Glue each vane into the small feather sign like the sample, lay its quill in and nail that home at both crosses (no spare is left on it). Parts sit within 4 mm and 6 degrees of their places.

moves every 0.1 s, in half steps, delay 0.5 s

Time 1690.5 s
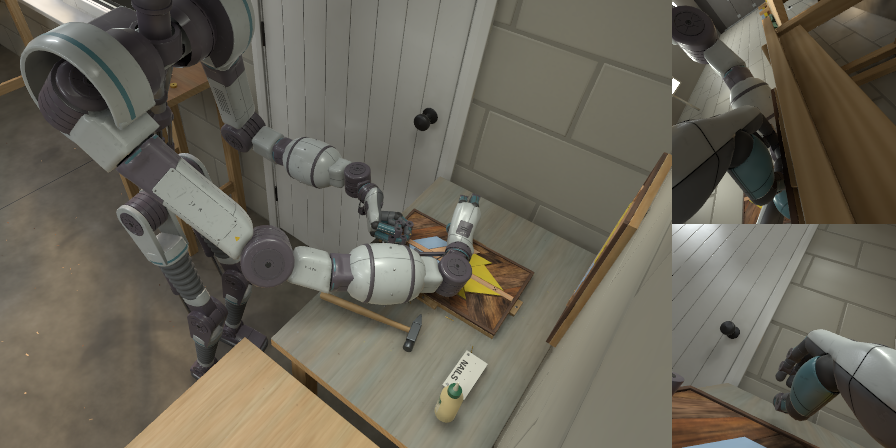C547 R597744489528555579532417546020t522538653i534578655m509578654e469714424 L559752473588507452546520587000t524450633i528436635m509445581e433749586

L500504500
L500506500
hold
hold
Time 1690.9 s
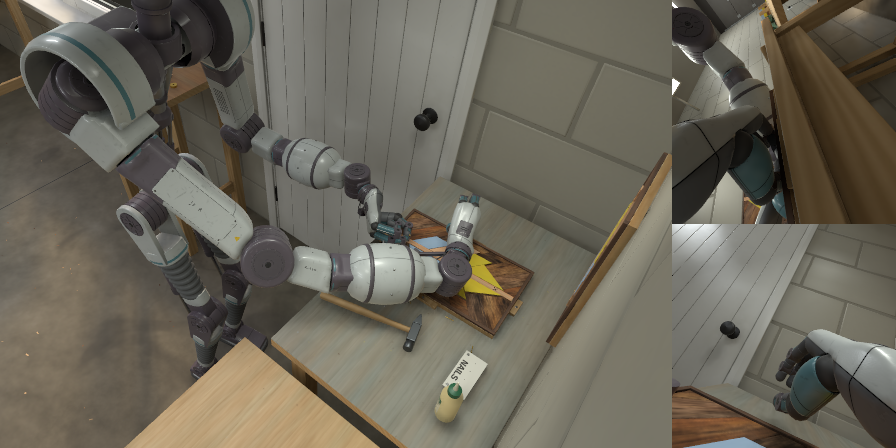C547 R597744489528555579532417546020t522538653i534578655m509578654e469714424 L559752473588507452546520587000t524450633i528436635m509445581e433749586

hold
L500504500
hold
L500504500
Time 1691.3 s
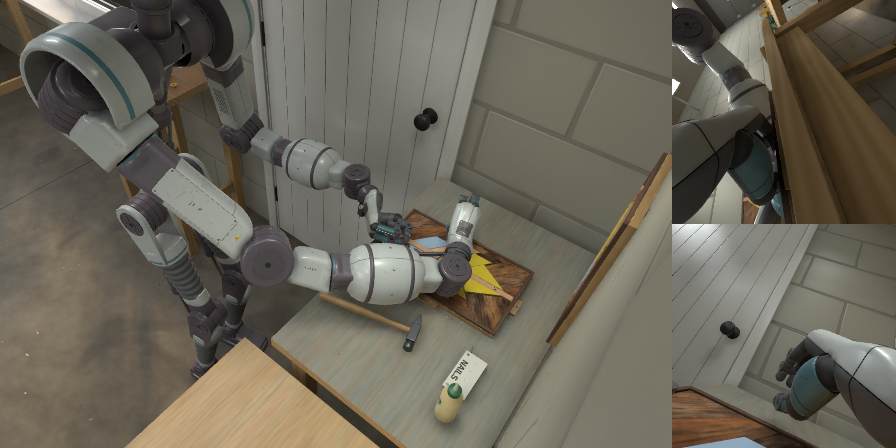C547 R597744489528555579532417546020t522538653i534578655m509578654e469714424 L559753473588507452546520587000t523450633i528436635m509445581e433749585

L502504501
L502504501
L500506500
hold
hold
